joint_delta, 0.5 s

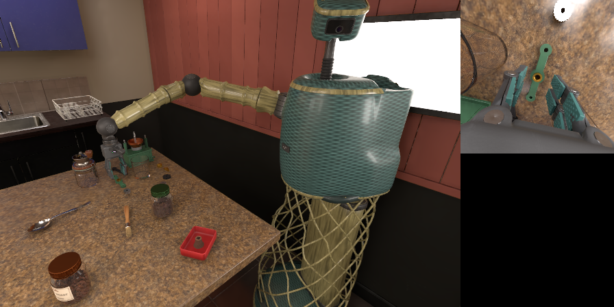R joints 104 38 58 71 109 72 -86, 919 -341 57, 0 0 -100, 92 39 0, 49. Torso joints 806. Base. Camera 730 838 637, -29 -86 -41, -95 32 0

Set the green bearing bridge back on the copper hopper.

R494499499499498494500500 B500500500
